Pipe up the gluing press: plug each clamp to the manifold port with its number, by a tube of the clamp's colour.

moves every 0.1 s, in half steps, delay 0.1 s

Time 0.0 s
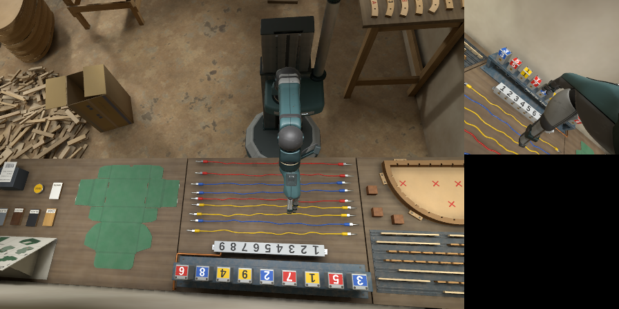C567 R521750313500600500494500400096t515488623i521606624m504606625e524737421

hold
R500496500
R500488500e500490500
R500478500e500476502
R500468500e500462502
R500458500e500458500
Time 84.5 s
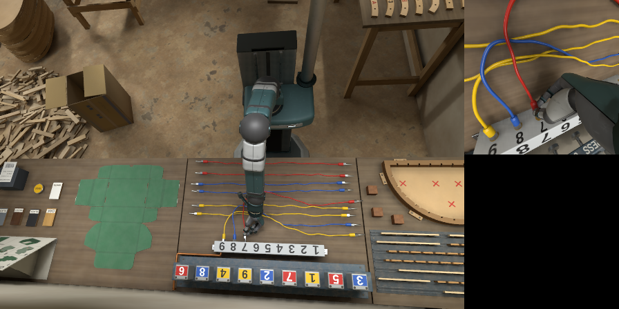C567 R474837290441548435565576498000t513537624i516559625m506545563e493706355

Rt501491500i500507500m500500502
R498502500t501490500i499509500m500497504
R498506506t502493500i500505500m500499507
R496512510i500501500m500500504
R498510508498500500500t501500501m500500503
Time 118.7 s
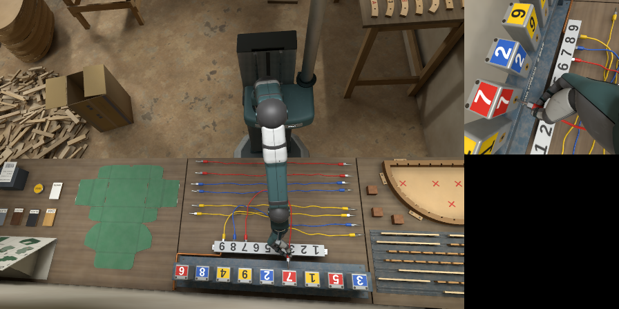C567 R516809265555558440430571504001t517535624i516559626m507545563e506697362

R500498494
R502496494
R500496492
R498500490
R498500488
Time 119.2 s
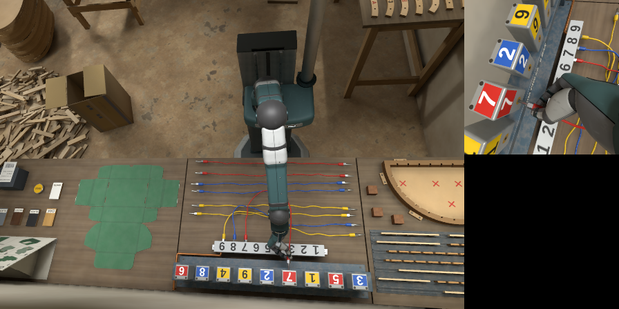C567 R516808263555558441430571504001t517535624i516559626m507545563e506698361

R500498488
R500496488
R500498486t501517495i503482494
R500498484498500500500t502519493i504479492
R500498482t503522492i504476490
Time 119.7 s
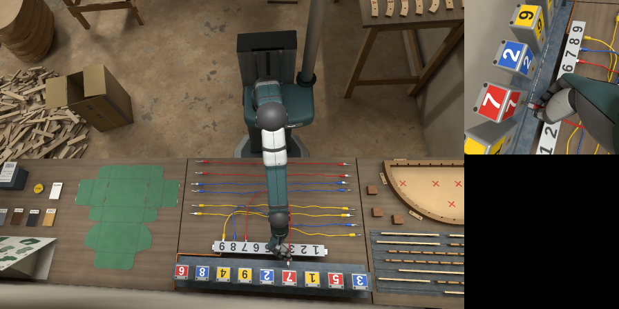C567 R516808262555558441429571504000t514537624i516560626m507545563e506699360

R500498482t505523490i505473488
R500500486t505526489i503470486
Rt506527488i503469485
hold
R500500496t508527488i506470486
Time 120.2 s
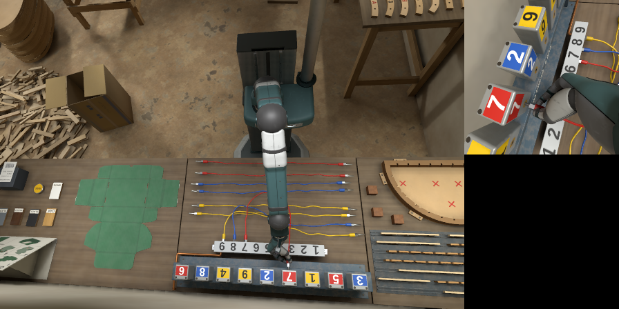C567 R516808260555558440429571504000t513537624i516559626m507545563e506700359

R500500500
hold
R502500500
Rt507525489i505473488
Rt507523490i505475489
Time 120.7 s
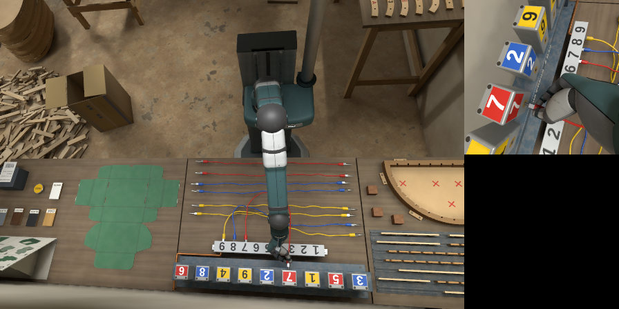C567 R516808260555558440429571503000t514537624i516559626m507545563e506700359

Rt505515495i503483494
Rt502505499i501494499
R500500500t500499500i500501500
Rt500497500i499503500
Rt500495500i499504499
R502502506496504498500t501494500i499505499m500499505
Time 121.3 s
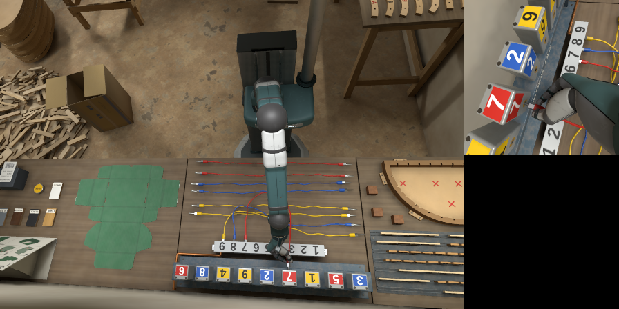C567 R516808260555558440429571503005t514533624i515562626m507545563e506700359

R502502514492508496500t501496500i500503499m500499504
R502504522490512492500m500499508
R504504524488514490500i500499500
R504504520488512490500i500499500m500501504
R504504518490510492500m500500502
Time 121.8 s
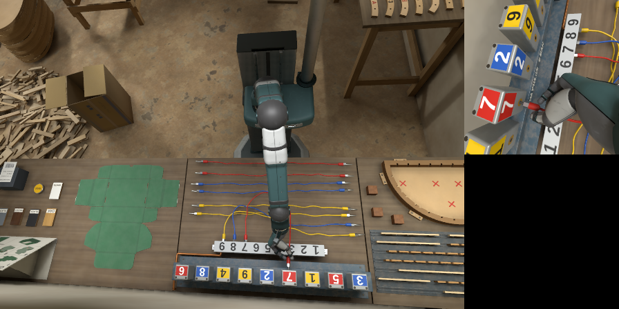C567 R516808264553548430435576503010t515529624i515565626m507543571e507697362

R502504514492508494500m500500502
R502502512494506496500m499500502
Rm499500502
hold
R500500500
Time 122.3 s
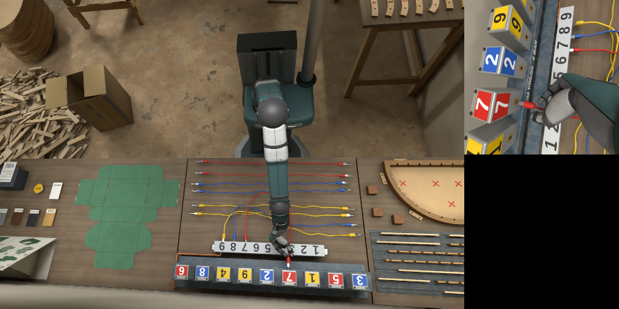C567 R517809266551544426437578502009t515529624i515565625m506543574e507696362

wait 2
R498500500t500505500i500495500
hold
Ri500495500
R500500498t501504500i501494500
Rt501504500i501495500
Rt500504500i501494500
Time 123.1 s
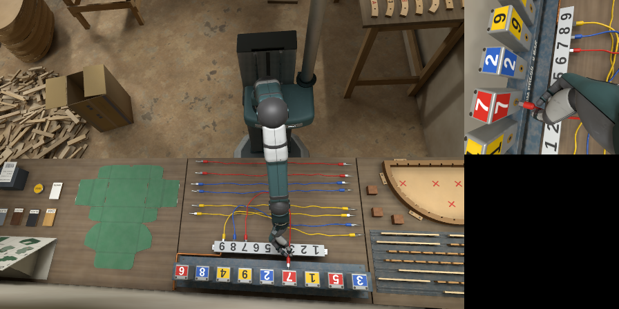C567 R516809266551544426437578502000t515535624i516558626m506543574e507697362

Rt500504500i501494500
R500500498t500504500i501494499
R500498490t500506500i501493499
R502498482t500507499i500498499
R502496476t500508497i501491497
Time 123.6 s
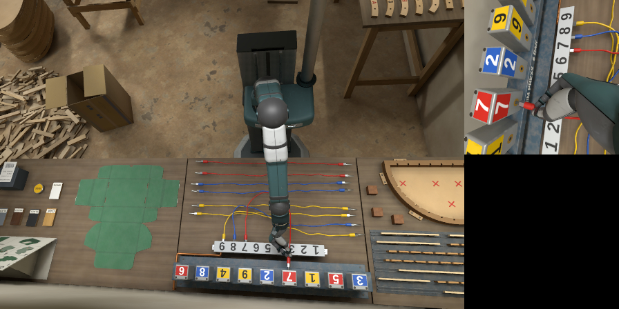C567 R516809266551544426437578503000t515537625i516554626m506543574e507697362

R502496468t502519493i503481493m501500498
R500496464498502498500t504528488i506472487m501500497
R500496460t503531487i505471486m500500497
R502496464t502530487m500500497
R506492472m500500497
